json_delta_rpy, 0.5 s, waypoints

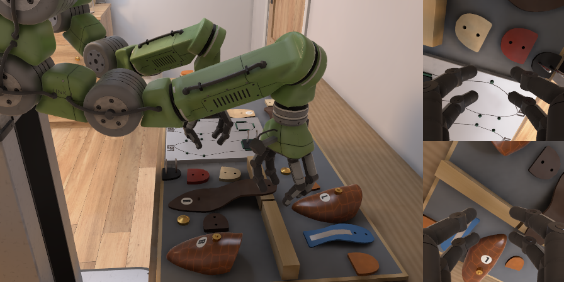R 481 -243 126, 0 1 -100, -62 79 1, 39, tips 18 -28 146, 18 28 147, -18 28 147, -18 -27 146. L 356 27 94, 1 1 -100, -96 -29 -1, 40, tips 18 28 146, 18 -28 146, -18 -28 146, -18 28 146. Base. Camera 300 -845 565, 7 87 -48, 100 -7 1

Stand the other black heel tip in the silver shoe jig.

{"right": {"position": {"x": -0.6, "y": -17.2, "z": -0.9}, "rotation": {"roll": -0.4, "pitch": 0.1, "yaw": 4.0}, "thumb": {"thumb_x": 0.0, "thumb_y": -0.1, "thumb_z": 0.0}, "index": {"index_x": 0.0, "index_y": 0.5, "index_z": 0.0}, "middle": {"middle_x": 0.0, "middle_y": -0.3, "middle_z": 0.0}, "ring": {"ring_x": 0.0, "ring_y": -0.3, "ring_z": -0.2}}, "left": {"position": {"x": -96.3, "y": -35.0, "z": -12.5}, "rotation": {"roll": -0.4, "pitch": 0.7, "yaw": -16.2}, "thumb": {"thumb_x": 0.0, "thumb_y": 0.2, "thumb_z": 0.0}, "index": {"index_x": 0.0, "index_y": -0.2, "index_z": 0.0}, "middle": {"middle_x": 0.0, "middle_y": -0.2, "middle_z": 0.0}, "ring": {"ring_x": 0.0, "ring_y": 0.2, "ring_z": 0.0}}, "base": {"forward": 0.1, "left": 0.0, "turn_left": 0.0}}
